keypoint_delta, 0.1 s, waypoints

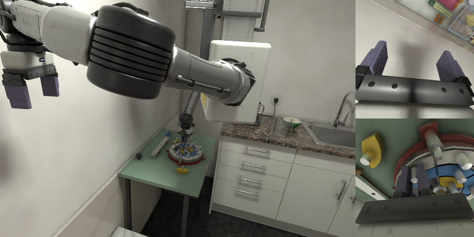R 90 689 1330, 0 100 0, 90 0 -43, 13. L -327 145 466, 0 100 0, -3 0 -100, 94. Base. Camera 1572, 2 36 93, 100 -6 0

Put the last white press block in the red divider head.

R500505500512500495489500506 L500499500 B500500500
